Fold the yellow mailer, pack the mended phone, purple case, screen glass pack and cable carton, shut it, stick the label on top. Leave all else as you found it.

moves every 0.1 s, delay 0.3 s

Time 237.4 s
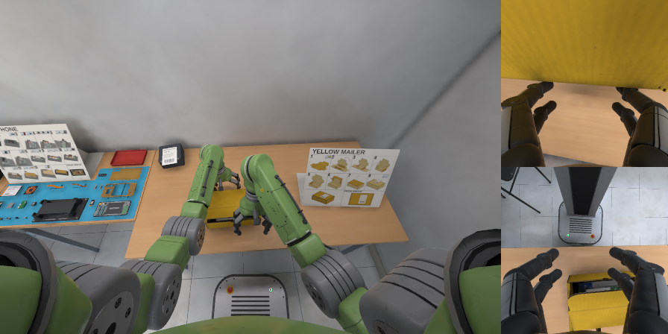C555 R501667299494593463401491494075t519454646i518545646m482546647r482454647e543615255 L472702360513599502401513491093t519555647i518445647m482446647r482554647e456632283 E500555

R484507503e490501513
R494510499499501500500e496504505
R500512496e501506499
R501511496e501505498
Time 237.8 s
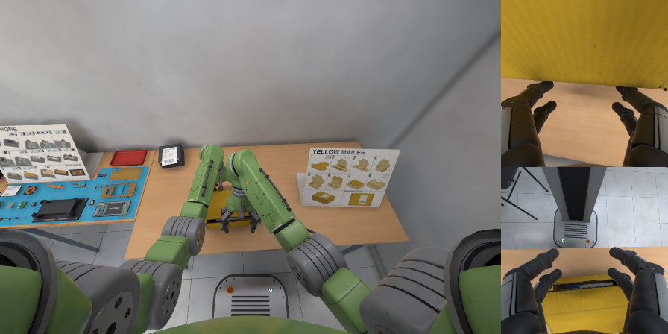C556 R490669301494589456401491494075t519454646i518545646m482546647r482454647e537615263 L472702360513599502401513491093t519554647i518445647m482446647r482554647e456632282 E500555

R501509498501500501500
R500506501
R500506505
R500508508
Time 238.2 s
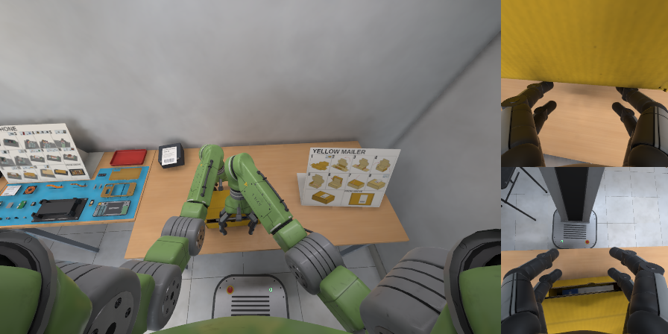C555 R489673300494589455401491495075t519454646i518545646m482546647r482454647e536616264 L472702360513599502401513491093t519555647i518445647m482446647r482554647e456632282 E500555

R500514509502500500500
R500519511504500500500
R500524514508500500500r500501500
R500524516511501501500 Lt501498500i500498499
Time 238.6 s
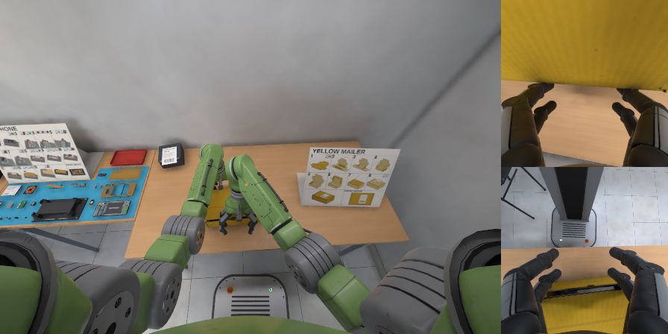C555 R489675302493590456401490495075t519454646i518545646m482545647r482453647e536618265 L471701362513599503401513490093t518555647i518446647m482446647r482554647e456632283 E500555

R500521515514501501500m500502500
R499517515515500501500r500501500 Lt501498500
R499514515516500501500
R500509513514501502500 Li500498500
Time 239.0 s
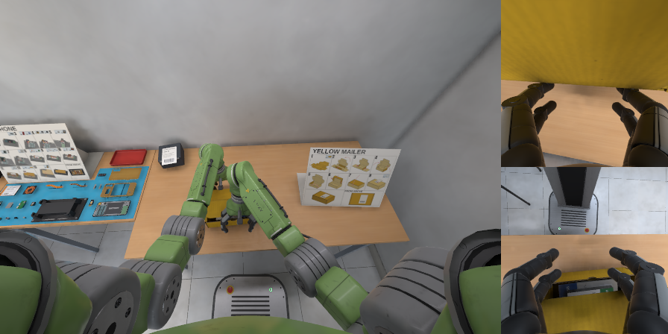C556 R489685306492594468401490493075t519454646i518545646m482546647r482454647e537624263 L472701361513599502401513490093t518555647i518446647m482446647r482554647e456632282 E500555

R506498498505501501500m500501499
R510487483496500500500m500500499
R510479477492500499500
R505476480493500499500
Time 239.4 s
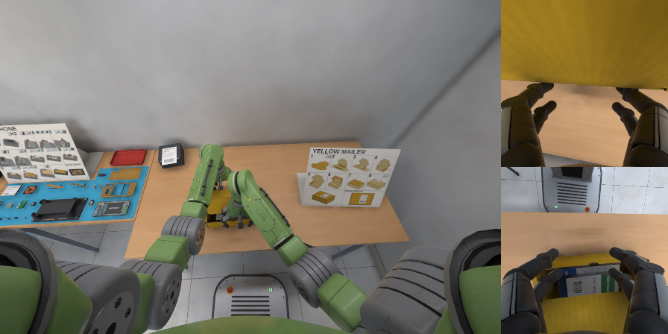C555 R488690313490599487401489491075t519454646i518545646m482547647r482454647e539629258 L472701360513599502401513490092t519554647i518446646m482446647r482554647e456632282 E500555

R502483487m500499500
Rm500499501 Lt500501500
hold
R500499499
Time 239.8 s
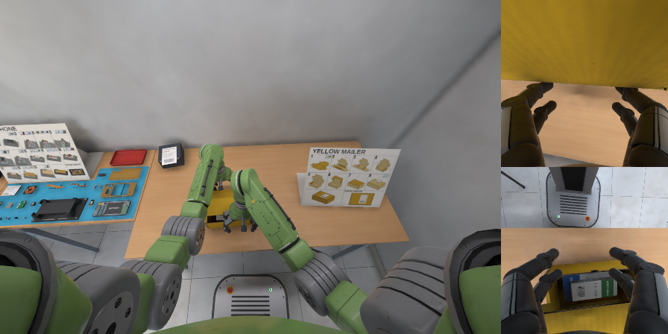C555 R491682305491597480401489492075t519454646i518545646m482547646r482454647e541627255 L472702360513599502401513491093t519553647i518445647m482446647r482554647e456632282 E500555

R500499498 L500497500i500500499
R501497496 L497483505i500500499
R501496493 L494468509500499500500t499501500i500501500
R501494492 L493459497
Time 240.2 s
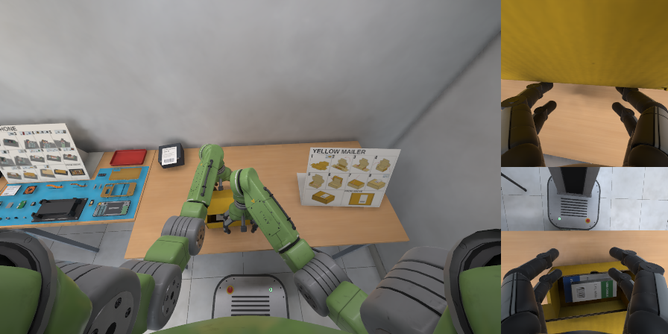C555 R491681304491597479401490492075t519454646i518545646m482546647r482454647e542626255 L472702360513599502401513491093t519554647i518445646m482446647r482554647e456632282 E500555

R501494491 L493461479t500497500i500505501m500502500r500497500
R501495491500499500500 L495464468499500502500t500498500
R501495491 L498468464499500505500t500493500i500511500m500509500r500490500
L501473462498500509500t500497500i500502500m500503500r500497500
